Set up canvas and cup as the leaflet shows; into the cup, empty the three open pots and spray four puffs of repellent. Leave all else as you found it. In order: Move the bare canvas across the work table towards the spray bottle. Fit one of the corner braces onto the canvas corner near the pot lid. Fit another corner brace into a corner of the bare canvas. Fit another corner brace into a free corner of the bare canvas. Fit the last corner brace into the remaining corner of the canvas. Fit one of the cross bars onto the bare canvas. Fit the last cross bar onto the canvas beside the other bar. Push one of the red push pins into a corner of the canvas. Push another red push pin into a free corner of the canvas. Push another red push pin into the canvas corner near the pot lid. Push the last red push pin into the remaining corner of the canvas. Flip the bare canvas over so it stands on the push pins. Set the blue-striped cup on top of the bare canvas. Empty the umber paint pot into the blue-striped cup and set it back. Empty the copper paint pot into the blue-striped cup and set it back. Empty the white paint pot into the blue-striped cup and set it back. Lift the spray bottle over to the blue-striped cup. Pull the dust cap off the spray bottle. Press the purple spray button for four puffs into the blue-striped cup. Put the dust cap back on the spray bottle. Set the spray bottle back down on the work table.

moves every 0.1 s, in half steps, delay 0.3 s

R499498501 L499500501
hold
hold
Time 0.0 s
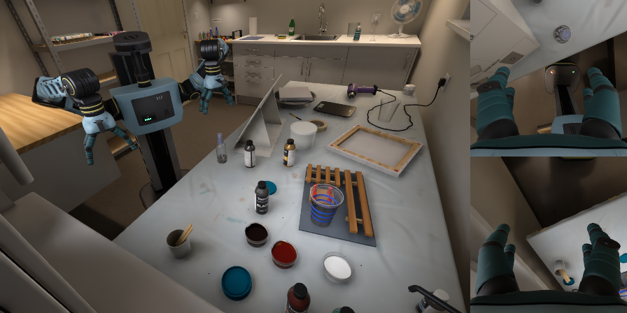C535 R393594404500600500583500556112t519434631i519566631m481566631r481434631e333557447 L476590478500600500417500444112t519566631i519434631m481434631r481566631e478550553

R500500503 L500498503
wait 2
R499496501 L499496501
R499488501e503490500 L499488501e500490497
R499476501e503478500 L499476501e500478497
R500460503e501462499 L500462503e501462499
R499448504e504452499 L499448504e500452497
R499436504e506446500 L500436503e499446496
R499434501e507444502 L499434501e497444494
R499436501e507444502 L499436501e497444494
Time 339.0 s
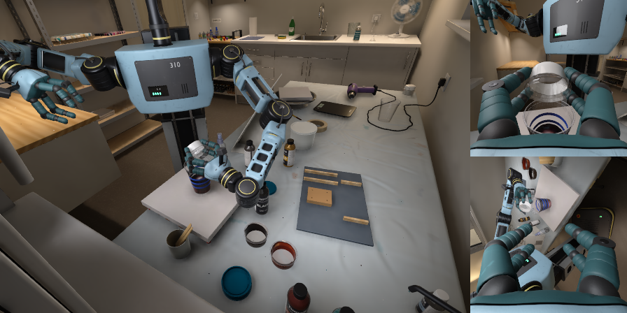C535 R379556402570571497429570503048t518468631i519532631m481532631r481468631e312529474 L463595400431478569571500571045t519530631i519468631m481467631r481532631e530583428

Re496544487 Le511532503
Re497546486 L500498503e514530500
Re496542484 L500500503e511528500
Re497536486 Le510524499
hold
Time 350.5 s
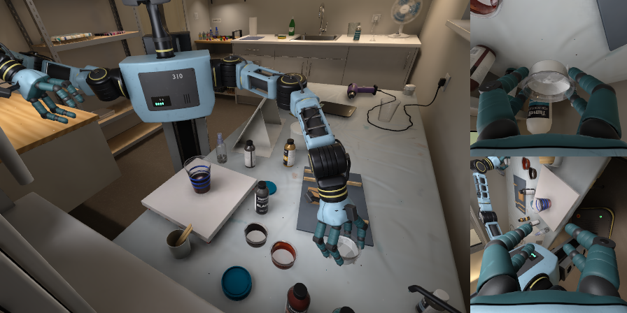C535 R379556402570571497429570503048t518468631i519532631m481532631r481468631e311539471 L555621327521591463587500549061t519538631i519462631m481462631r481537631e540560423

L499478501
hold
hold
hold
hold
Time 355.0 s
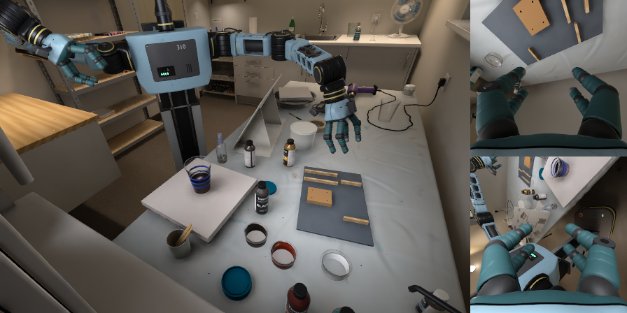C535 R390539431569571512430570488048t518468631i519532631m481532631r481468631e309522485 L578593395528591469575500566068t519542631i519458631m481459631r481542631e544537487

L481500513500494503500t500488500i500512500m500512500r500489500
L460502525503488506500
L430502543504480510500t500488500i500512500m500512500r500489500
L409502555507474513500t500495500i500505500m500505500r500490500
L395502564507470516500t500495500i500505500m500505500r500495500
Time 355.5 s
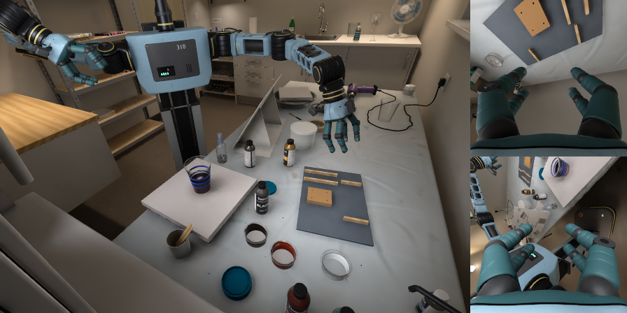C535 R390539432569571512430570488048t518468631i519532631m481532631r481468631e309522485 L577593395527591469574501567058t519537631i519462631m481463631r481539632e544537487

L389504567508468517500t500499500i500501500m500502500r500498500
L386506566508468517500t500495499i500507499m500508498r500494498e512490527
L386508566507472516500t500499500i500503500m500502500r500497500
L386510569508474514500t500496499i500505499m500505499r500494499
L386510569507476513500t500501500i500500501m500499500r500500501
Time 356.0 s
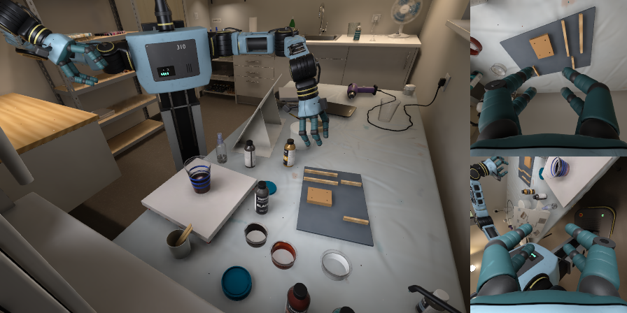C535 R390538432569571512430570488048t518468631i519532631m481532631r481468631e309522485 L555594408524595478558504582039t519527631i519472631m481473631r481528631e550535496

L386512569507478513500i500499500m500499500r500501500
L387512568507478513500i500499500
L387514568507478513500
L387512568507478513500e497498494
L387512568506478511500
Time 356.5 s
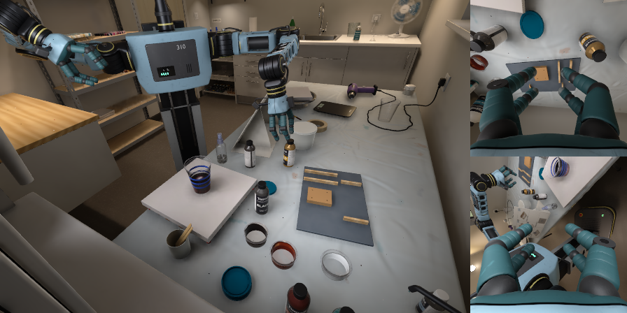C535 R390538432569571512430570488048t518468631i519532631m481532631r481468631e309522485 L534596421519597485544505590035t519526631i519474631m481475631r481525631e551535500

L386512569506480511500
L386514569506480511500
L387514568507480513500
L389516567507478513500
L387520568507478513500
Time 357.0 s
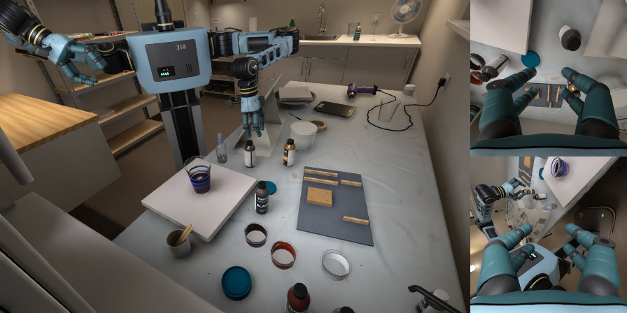C535 R390539432569571512430570488048t518468631i519532631m481532631r481468631e309522485 L511599435514599491530505595036t519526631i519474631m481475631r481526631e551535499

L389528567507476513500e478514457
L390530565505476514500
L402532560504478513500
L414528553506480511500
L433522543504486510500
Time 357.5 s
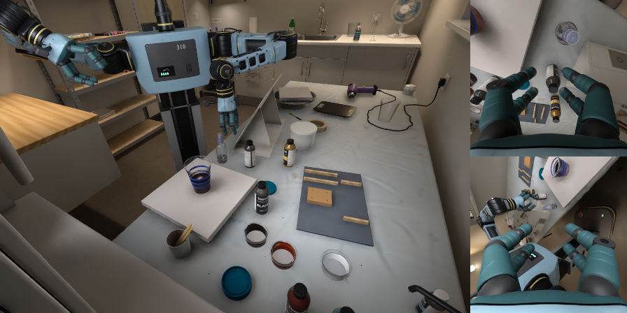C535 R390539432569571512430570488048t518468631i519532631m481532631r481468631e309522485 L488603448507600497514503599036t519526631i519474631m481475631r481526631e548538493

L452516531504490507500
L473510518501494504500
hold
hold
hold
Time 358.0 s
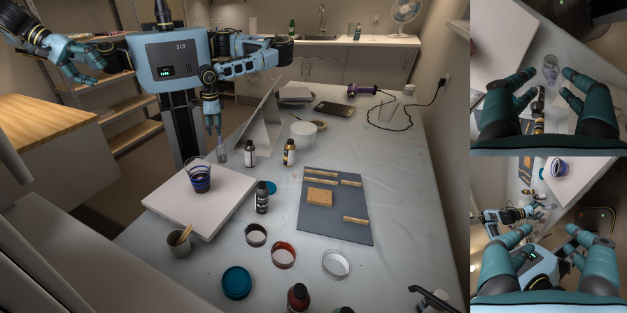C535 R390539432569571512430570488048t518468631i519532631m481532631r481468631e309522485 L472608457501600500502500600036t519526631i519474631m481475631r481526631e543542485

hold
hold
hold
hold
L503500503
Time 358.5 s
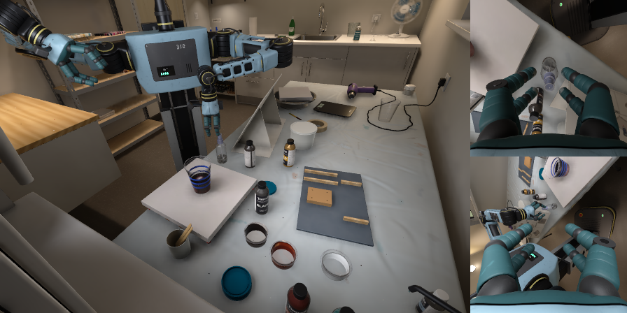C535 R390539432569571512430570488048t518468631i519532631m481532631r481468631e309522485 L471609458500600500501500600036t519526631i519474631m481475631r481526631e542543484

hold
hold
hold
L537508503
L569518505
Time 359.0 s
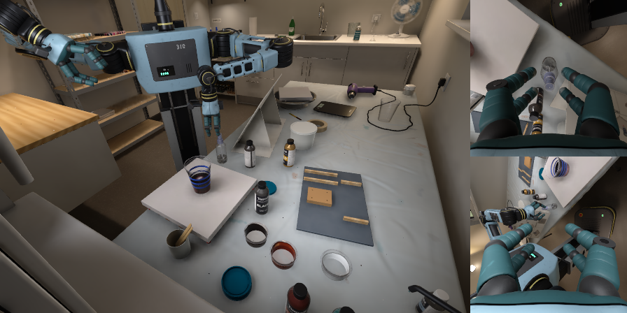C535 R390539432569571512430570488048t518468631i519532631m481532631r481468631e309522485 L472609458500600500501500600036t519526631i519474631m481475631r481526631e543543485

L571528507
L547534505
L518530504
L504524501
hold
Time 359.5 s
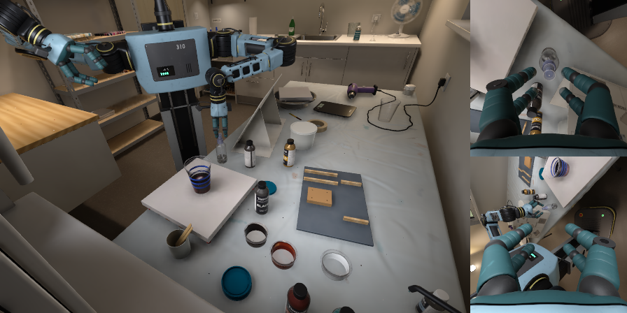C535 R390538432569571512430570488048t518468631i519532631m481532631r481468631e309522485 L481612458500600500501500600036t519526631i519474631m481475631r481526631e547543492

hold
hold
L501500501
hold
hold
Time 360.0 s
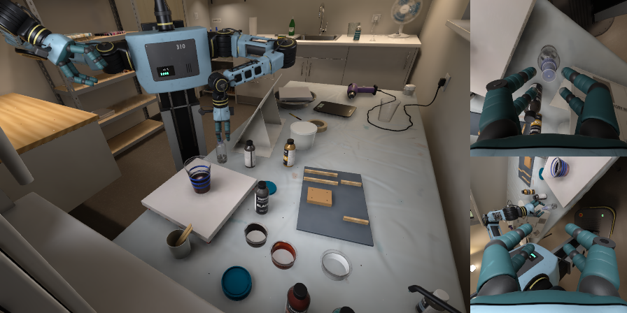C535 R390539432569571512430570488048t518468631i519532631m481532631r481468631e309522485 L482616458500600500501500600036t519526631i519474631m481475631r481526631e548545493

Lt500496500i500504500m500504500r500495500
hold
Lt500496500i500504500m500504500r500495500
Lt500496500i500504500m500504500r500495500
Lt500496500i500504500m500504500r500495500
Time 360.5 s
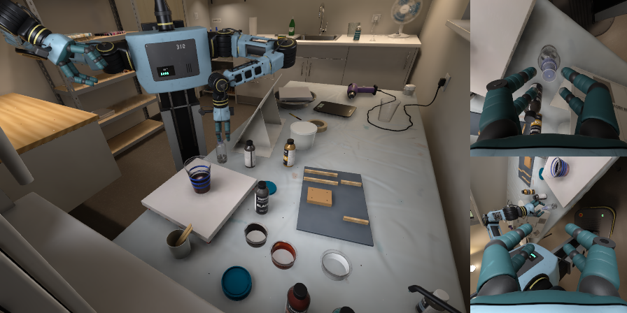C535 R390539432569571512430570488048t518468631i519532631m481532631r481468631e309522485 L482616458500600500501500600033t519525631i519476631m481476631r481524631e548545493

Lt500496500i500504500m500504500r500495500
Lt500496500i500504500m500504500r500495500
Lt500496500i500504500m500504500r500495500
Lt500496500i500504500m500504500r500495500
Lt500501500i500499500m500504500r500495500
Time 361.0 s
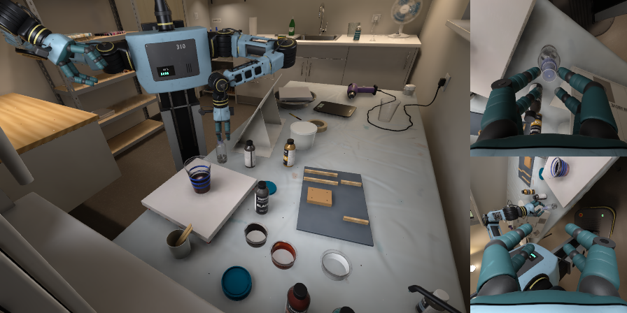C535 R390539432569571512430570488048t518468631i519532631m481532631r481468631e309522485 L482616458500600500501500600021t519519631i519481631m481482631r481517631e548545493

Lm500504500r500495500
Lm500504500r500495500
Lm500504500r500495500
Lm500498500r500495500
Lt500498500i500504499m500502499r500497499
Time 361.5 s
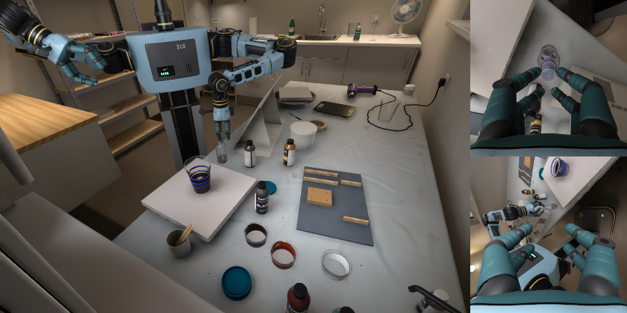C535 R390539432569571512430570488048t518468631i519532631m481532631r481468631e309522485 L482616458500600500501500600021t519518631i519481631m481487631r481510631e548545493

Lt500492498i500513496m500511496r500490495
Lt500496500i500504500m500504500r500498500
Lt500501500i500498500
Lm500502501
Li500499500m500504500
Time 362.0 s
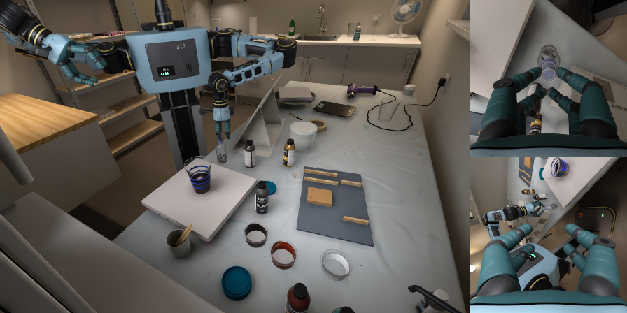C535 R390539432569571512430570488048t518468631i519532631m481532631r481468631e309522485 L482616458500600500501500600017t519517631i519484631m481492630r481504630e548545493

Lm500505500
Lt500497499i500505499m500505498r500494497
Lt500491497i500514495m500513493r500486493
Lt500496500i500505500m500504499r500498499
Lt500497499i500506498m500508496r500492496
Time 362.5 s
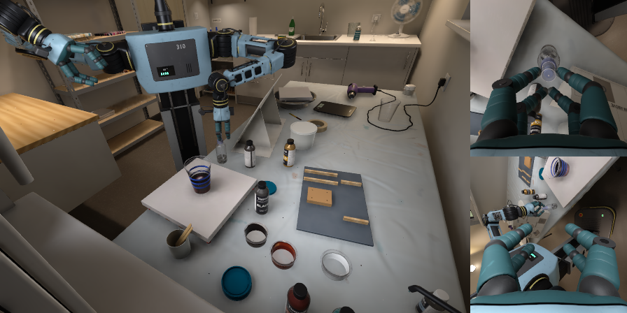C535 R390539432569571512430570488048t518468631i519532631m481532631r481468631e309522485 L482616458500600500501500600020t519518631i519482631m481492632r481506632e548545493

Lt500492497i500514494m500516492r500484492
Lt500486494i500522490m500523487r500477487
hold
Lr500478487
hold
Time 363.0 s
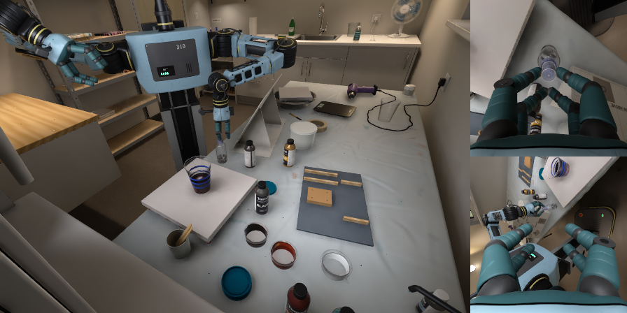C535 R390539432569571512430570488048t518468631i519532631m481532631r481468631e309522485 L482616458500600500501500600016t519516630i519484630m481493631r481504631e548545493

hold
R503506497506504497500t500488500i500512500m500511500r500488500 L500492503
R504512490513508496500t500486500i500513500m500513500r500486500 L500482503e501484499
R507524482524512493500i500512500r500488500 L501456501
R512530475533516490500 L500430497
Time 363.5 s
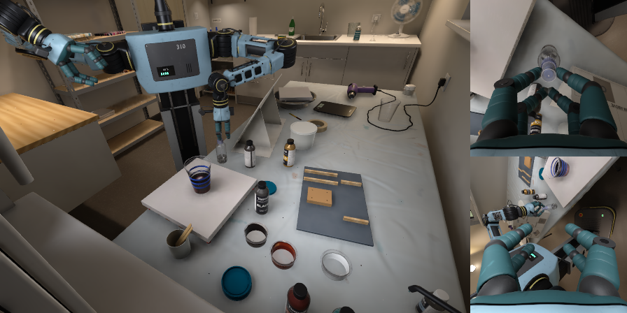C535 R390539432570571512430571489051t518466631i519534631m481534631r481467631e309522485 L482615458500600500501500600015t519515630i519485630m481494631r481504631e548545493

R513536470537520489500 L495408480500498500500
R513538470538520488500 L486398460
R512538469538522488500 L479396442500496500500
R512538469538520488500 L477396430500494500500
R513538468538522488500 L474400425500494500500
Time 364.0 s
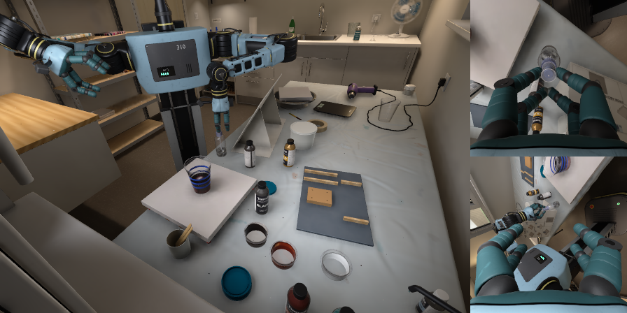C535 R392544427575564518434575509074t518455631i519545631m481545631r481455631e310523481 L481604457500600500501500600015t519515630i519485630m481494631r481504631e548540493

R516538468538522488500 L475402423500494500500e458454449
R517536466537522486500 L475402423500494500500e454454450
R519536465537522486500 L474402422500494500500e451454453
R519538465537522486500 L468408419499494501500e438454448
R520536463537522486500 L461416417e431460447
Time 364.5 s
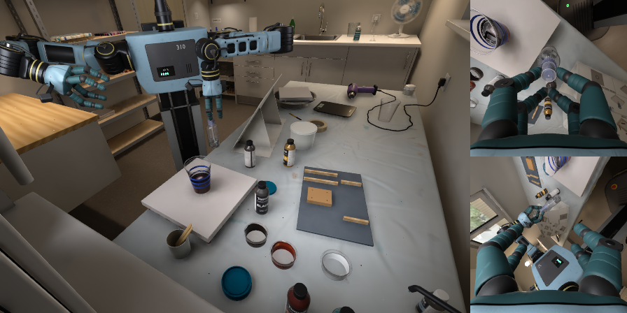C535 R394552420584550522445574540074t518454631i519545631m481545631r481455631e310525475 L476583442500600500497500600015t519515630i519485630m481494631r481504631e542532484

R520538463537522486500 L447430414
R522536462537524486500 L433446414497502500500
R522538462537524486500 L420466416497506500500
R523536464537524486500 L412482415499510499500
R523536464537522486500 L408502420497512500500
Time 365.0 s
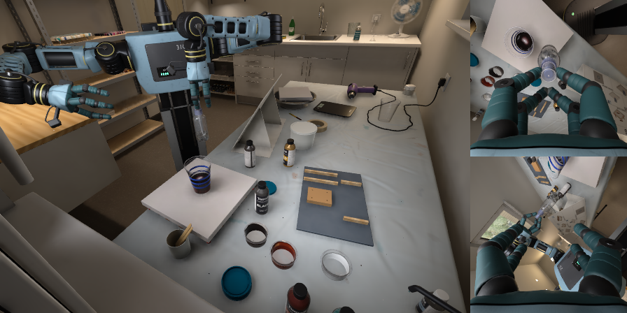C535 R399559412591535521461564566074t518454631i519545631m481545631r481455631e311530467 L468565424500600501494499600015t519515630i519485630m481494631r481504631e529522473

R523536464538522488500 L409518424497512500500
R523540466538522488500 L420538441497512500500
R526542472538522488500 L435550457497512500500
R530548479537522486500 L452552474497512500500e438518488
R537554486537520486500 L469542483e458514494
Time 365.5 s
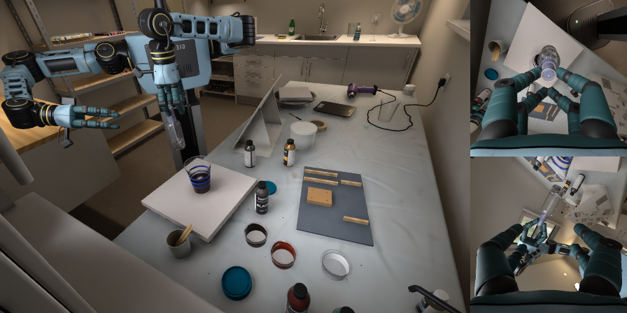C535 R403568402597519512480544588074t518454631i519545631m481545631r481455631e313538460 L448564405500600502502498600015t519515630i519485630m481494631r481504631e500522460

R544568499540516486500 L483524491e475510497
R549578511540512486500 Le487508498
R548580518538510488500
R544574519533508490500 L501500504499502501500
R535558519526506492500 L501500504
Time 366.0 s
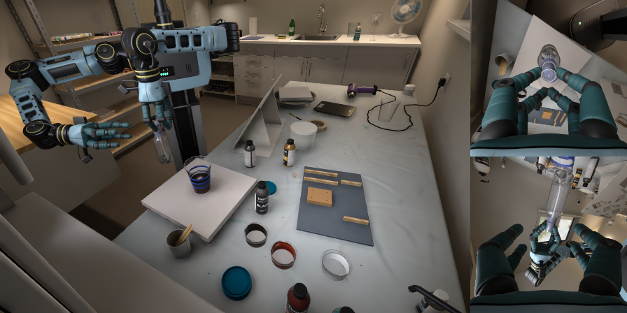C535 R411580399600507504495518598074t518454631i519545631m481545631r481455631e316546455 L441572401501600501507499600015t519515630i519485630m481494631r481504631e491525458

R527542516517506495500
R515522510510504496500
hold
hold
hold
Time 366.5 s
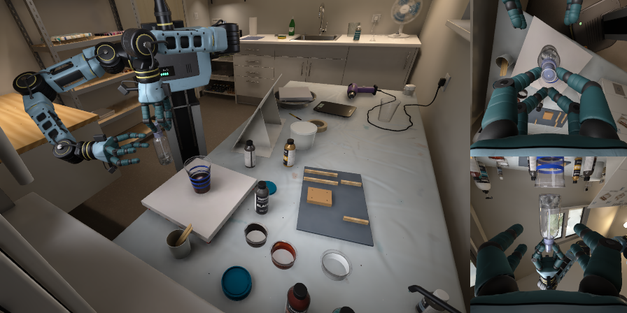C535 R418591401600500500500501600074t518454631i519545631m481545631r481455631e319553453 L441572401500600500508500600015t519515630i519485630m481494631r481504631e491525458

hold
hold
hold
L503498506
hold
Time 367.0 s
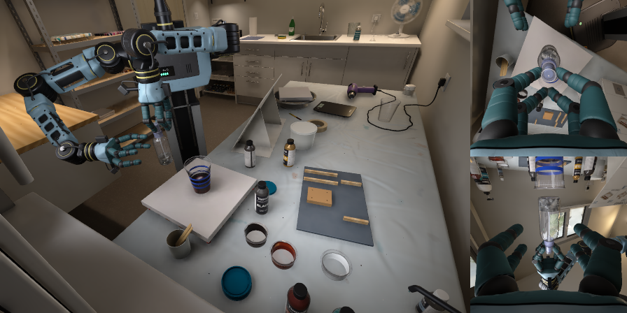C535 R418592402600500499501500600074t518454631i519545631m481545631r481455631e319554452 L441572401500600500508500600015t519515630i519485630m481494631r481504631e491525458

hold
hold
hold
R541498505501500501500
R578498505503500503500
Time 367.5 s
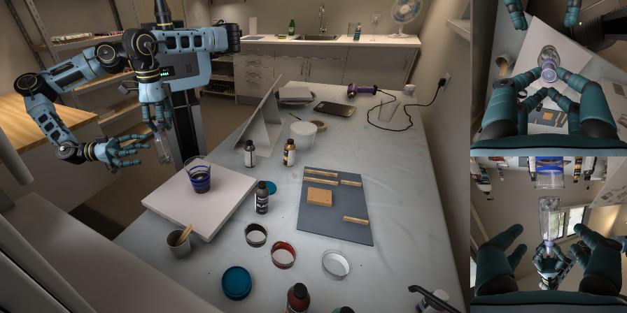C535 R418592402600500499501500600074t518454631i519545631m481545631r481455631e319554452 L441572401500600500508500600015t519515630i519485630m481494631r481504631e492525458

R595498505
R583498505
R558498505
R537498503 L500498503
R518498504
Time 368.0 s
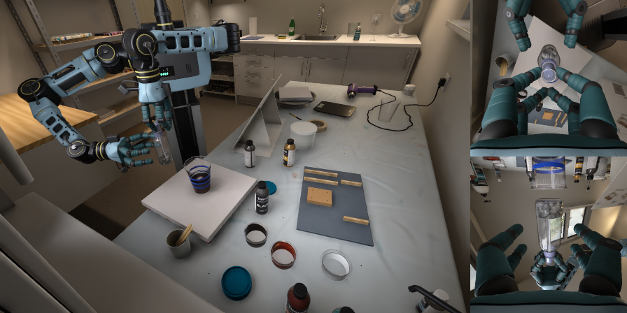C535 R431592402600501499501499600074t518454631i519545631m481545631r481455631e323560449 L441572401500600500508500600015t519515630i519485630m481494631r481504631e492525458

hold
hold
hold
R501498501t500504500i500495500m500495500r500505500
hold
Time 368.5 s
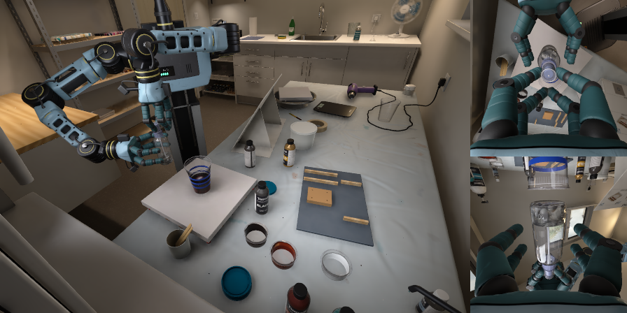C535 R435592402600501499501499600074t518454631i519545631m481545631r481455631e325562447 L441572401500600500508500600015t519515630i519485630m481494631r481504631e492525458

Rt500505500i500495500
Rt500505500i500495500m500495500r500505500
Rt500505500i500495500m500495500r500505500
Rt500505500i500495500m500495500r500505500
Rt500505500i500495500m500495500r500505500
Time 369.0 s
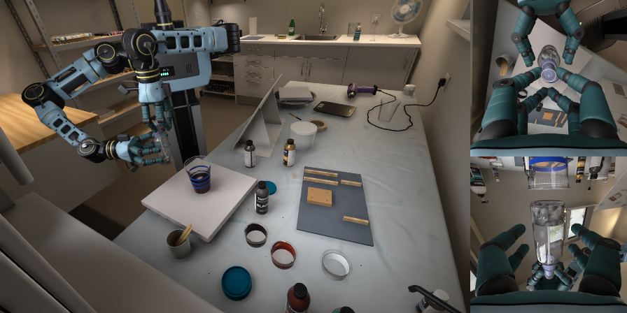C535 R435592402600501499501499600065t518459631i519540631m481540631r481460631e325562447 L441572401500600500508500600015t519515630i519485630m481494631r481504631e492525458

Rt500505500i500495500m500495500r500505500
Rt500505500i500495500m500495500r500505500
Rt500505500i500495500m500495500r500505500
Rt500505500i500495500m500495500r500505500
Rt500505500i500495500m500495500r500505500
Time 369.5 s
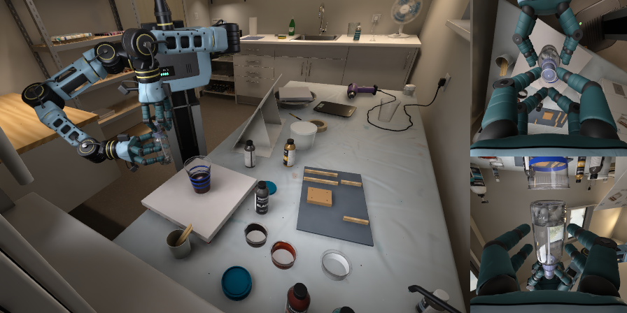C535 R435592402600501499501499600050t518467631i519534631m481534631r481466631e325562447 L441572401500600500508500600015t519515630i519485630m481494631r481504631e492525458

Rt500505500i500495500m500495500r500505500
Rt500501500i500499500m500499500r500505500
Rt500506498i500491498m500491498r500508498
Rt500515495i500476493m500476493r500523493
Rt500524491i500463485m500463485r500535485
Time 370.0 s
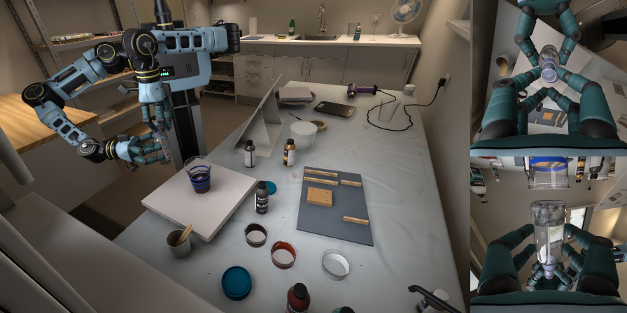C535 R435592402600501499501499600041t518472632i519530631m481530631r481471631e325562447 L441572401500600500508500600015t519515630i519485630m481494631r481504631e492525458

Rt500525490i500461482m500461482r500537482
Rt500524491r500536483
hold
Ri500463483
hold
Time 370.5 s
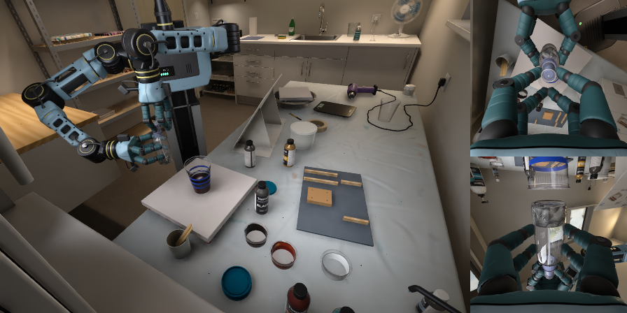C535 R435592402600501499501499600035t518475630i519527631m481527631r481475630e325562447 L441572401500600500508500600015t519515630i519485630m481494631r481504631e492525458

hold
hold
hold
R500500503
hold
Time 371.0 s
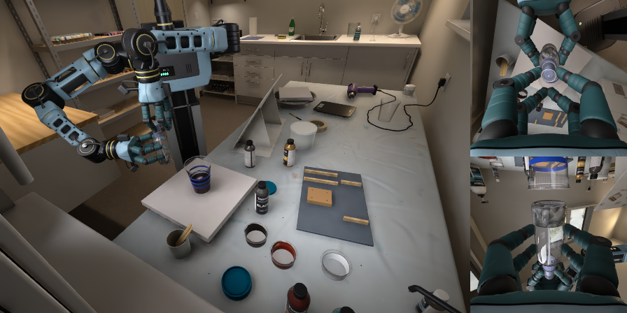C535 R435592402600501499501499600035t518475630i519527631m481527631r481475630e325562447 L441572401500600500508500600015t519515630i519485630m481494631r481504631e492525458

hold
L503492503
L503486503
L503482503
L501480504
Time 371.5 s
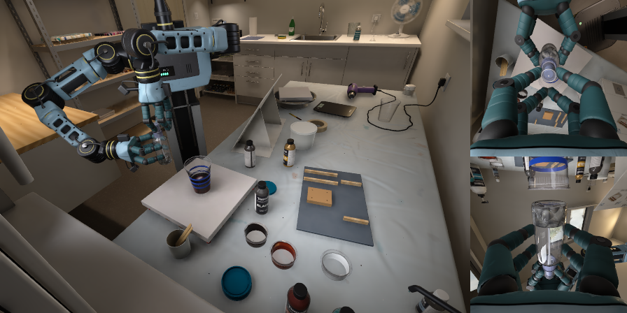C535 R435592402600501499501499600035t518475630i519527631m481527631r481475630e325562447 L441572401500600500508500600015t519515630i519485630m481494631r481504631e492525458

hold
L503486503
hold
hold
hold
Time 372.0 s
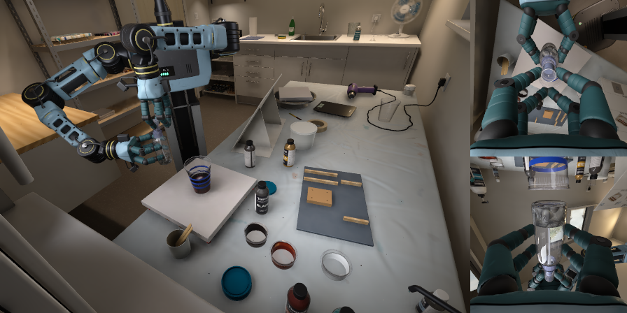C535 R435592402600501499501499600035t518475630i519527631m481527631r481475630e325562447 L441569401500600500508500600015t519515630i519485631m481494631r481504631e491524459

hold
L501490504
L504482504
R500502503500500508500 L511478503500498508500
R500506503500500520500t500522492i500463482 L521482505498498518500
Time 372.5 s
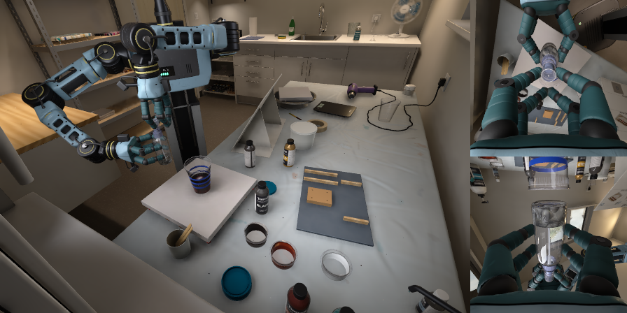C535 R435592402600501499501499600035t518475630i519527631m481527631r481475630e325562447 L441569401500600500508500600015t519515630i519485631m481494631r481504631e491524459

R503514503500500531500 L530500505500498531500
R504520501500500537500 L532518505501498538500
R504524501500500540500 L530532505501496544500
R501528501499500542500 L521538505501496544500
R501528501499500542500 L516538504501496544500e570552518
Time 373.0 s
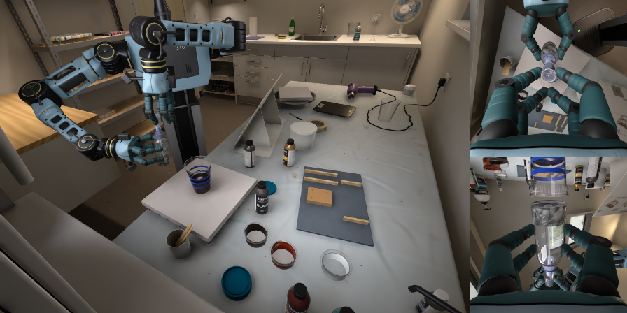C535 R435595402599515499501499600035t518475630i519527631m481527631r481475630e325558446 L444567401486599500507501600015t519515630i519485631m481494631r481504631e501526460

R501530501498500544500 L514538506501496544500
R504528501498498541500 L517538506502496545500
R506532503499498542500 L521540505502496545500
R507530502499500542500 L528542503502496545500
R507532502498500544500 L533548502501498544500
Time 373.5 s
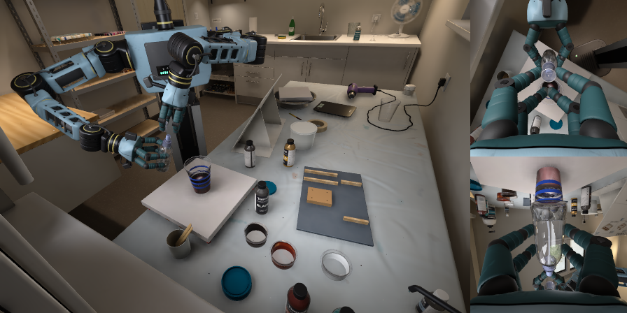C535 R436601402590543500501499600035t518475630i519527631m481527631r481475630e326550442 L447575402456590500503501600015t519515630i519485631m481494631r481504631e516537463

R508532500498500544500 L534560503501498544500
R510532502498500544500 L531566503501498544500
R508526500498500538500 L525562503501498538500
R506520500498500530500 L523550503500498528500
R504512501498500518500 L513530504500500517500
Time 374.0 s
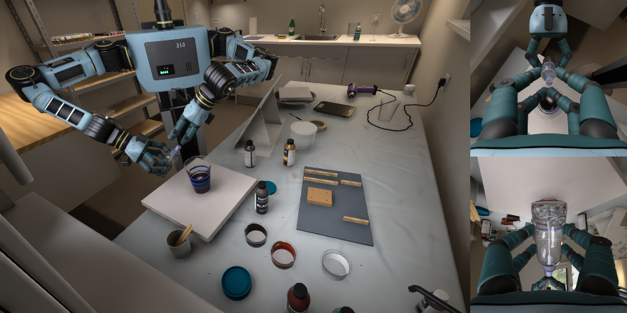C535 R437608402576565500500500600035t518475630i519527631m481527631r481475630e331545436 L452584402433574501501500600015t519515630i519485631m481494631r481504631e524549469

L507514504
hold
L500500503
hold
hold
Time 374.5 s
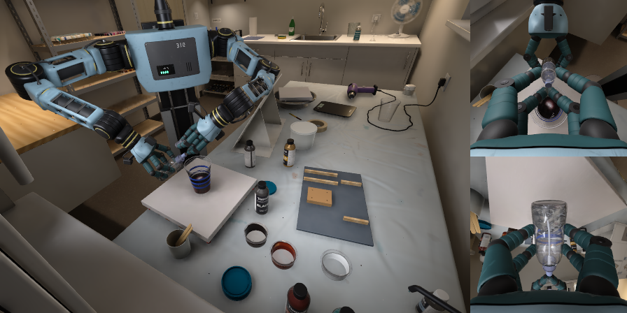C535 R437612401564577499500500600035t518475630i519527631m481527631r481475630e337541431 L455592402421562501501500600015t519515630i519485631m481494631r481504631e526559473

Lt500488495i500521489
hold
L499498501
hold
hold
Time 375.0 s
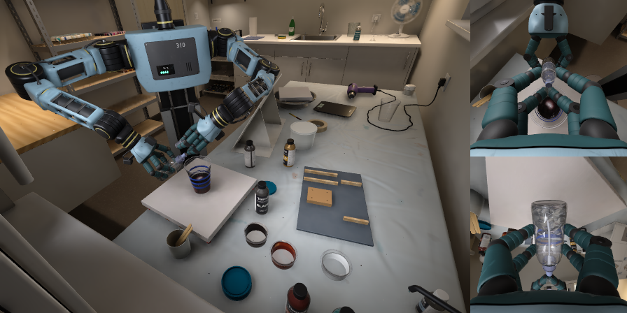C535 R437612402564577500500500600035t518475630i519527631m481527631r481475630e337541431 L455592402421562501501500600014t519516630i519485630m481494631r481504631e526560473

L500498503
Rt500522493m500462481r500535484
hold
hold
L484512507
